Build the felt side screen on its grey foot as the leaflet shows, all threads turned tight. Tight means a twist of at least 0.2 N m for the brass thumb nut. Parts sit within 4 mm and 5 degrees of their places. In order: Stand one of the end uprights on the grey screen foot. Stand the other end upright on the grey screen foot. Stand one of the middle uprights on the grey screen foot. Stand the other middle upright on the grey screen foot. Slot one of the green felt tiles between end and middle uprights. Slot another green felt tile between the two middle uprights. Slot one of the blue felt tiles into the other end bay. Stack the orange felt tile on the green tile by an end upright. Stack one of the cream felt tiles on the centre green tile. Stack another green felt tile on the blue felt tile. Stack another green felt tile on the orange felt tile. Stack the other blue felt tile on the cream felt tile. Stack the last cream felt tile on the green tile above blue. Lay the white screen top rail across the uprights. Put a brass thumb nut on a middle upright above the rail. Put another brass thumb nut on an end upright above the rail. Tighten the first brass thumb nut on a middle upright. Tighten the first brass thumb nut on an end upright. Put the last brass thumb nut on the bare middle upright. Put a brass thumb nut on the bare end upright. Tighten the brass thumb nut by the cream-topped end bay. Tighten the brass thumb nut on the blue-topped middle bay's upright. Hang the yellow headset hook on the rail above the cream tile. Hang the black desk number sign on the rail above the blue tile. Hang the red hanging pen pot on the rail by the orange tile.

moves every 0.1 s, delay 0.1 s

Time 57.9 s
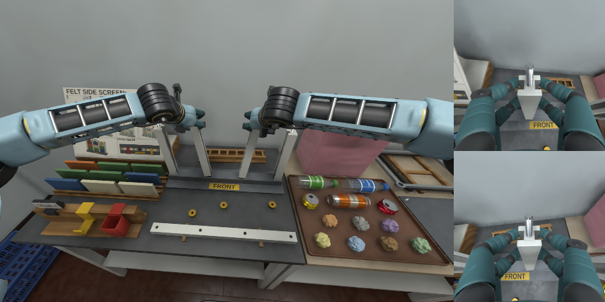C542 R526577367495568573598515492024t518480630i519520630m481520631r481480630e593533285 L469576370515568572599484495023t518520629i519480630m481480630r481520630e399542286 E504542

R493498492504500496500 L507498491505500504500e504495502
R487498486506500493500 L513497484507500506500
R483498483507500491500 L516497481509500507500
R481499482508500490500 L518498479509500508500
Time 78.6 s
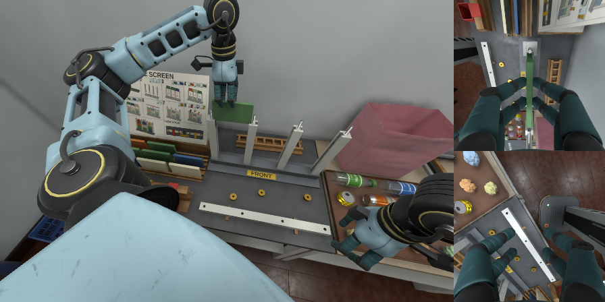C552 R572604266500600500437500423043t518471631i519529631m481529631r481471631e618547205 L500576357507600498517501598005t518511630i519490630m481490630r481511630e428545332 E541552

hold
hold
L500500498
hold
hold
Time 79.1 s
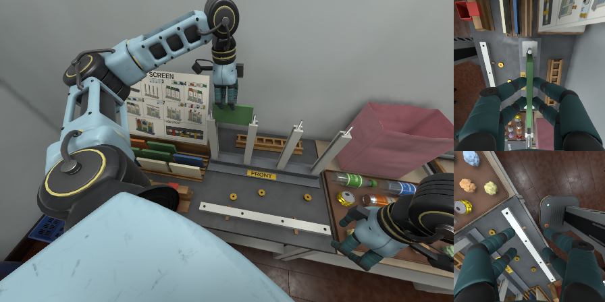C552 R572604266500600500437500423043t518471631i519529631m481529631r481471631e618547205 L500577357507600498517500599005t518511630i519490630m481490630r481511630e428546332 E541552

L499505499
L499511499501500499500
L500521498505500498500
L500529497509500497500
L499535497515500497500
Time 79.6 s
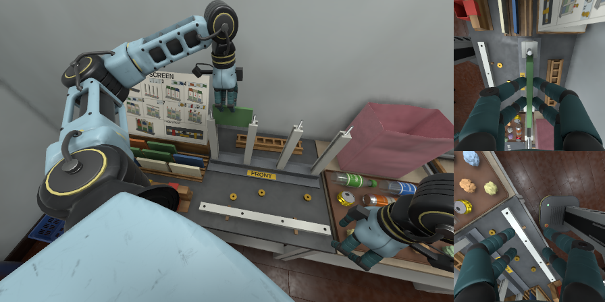C552 R572604266500600500437500423043t518471631i519529631m481529631r481471631e618547205 L500581357508600501517497598005t518511630i519490630m481490630r481511630e425547330 E541552

L499537496519500497500
L499538496521501496500
L499539495521501496500
L500544496518501496500
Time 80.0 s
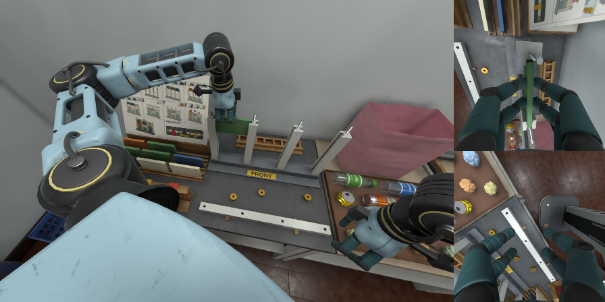C552 R572604266500600500437500423043t518471631i519529631m481529631r481471631e618547205 L500594357511597522517477596005t518511630i519490630m481490630r481512631e419549327 E541552

L500550496513500497500
L500557497508500498500i500508497m500508497r500487494
L499560498
L499560498
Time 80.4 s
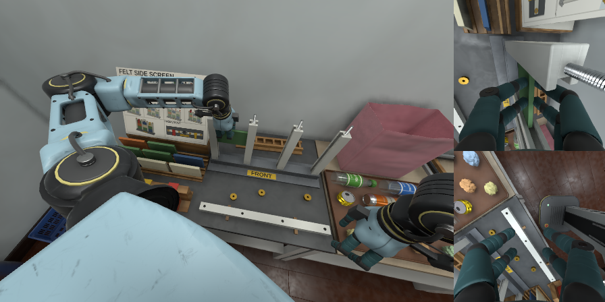C552 R572604266500600500437500423043t518471631i519529631m481529631r481471631e618547205 L500611356514593535516463591005t518512631i519491629m481491629r481512631e418553326 E541552

L499556498
L499545498
L499534499e507507504
L500523499e506503504
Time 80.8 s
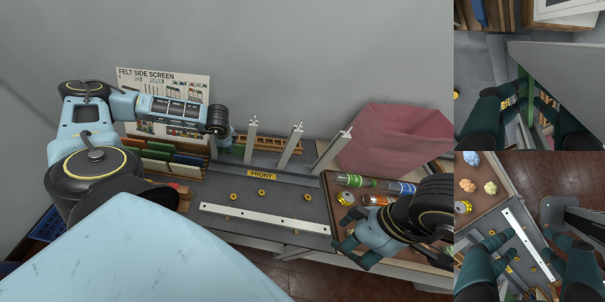C552 R572604266500600500437500423043t518471631i519529631m481529631r481471631e618547205 L500629356514592536516462591005t518512631i519491629m481491629r481512631e420557327 E541552

L500515499t500494497i500505498m500505498r500490495
Lt500498499i500502499m500502499r500496498
Lt500501500i500499500m500499500r500501500
Lt500503500i500497500m500496500r500503500
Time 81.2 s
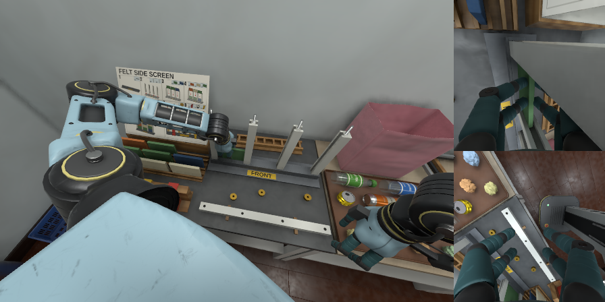C552 R572604266500600500437500423043t518471631i519529631m481529631r481471631e618547205 L500634356514592536516462591006t518513631i519490629m481491629r481514631e421557328 E541552

Lt500505500i500495501m500494501r500504500
Lt500508500i500490501m500490501r500507499
Li500489501m500491501
L500499499t500504500i500493501m500493501r500504500
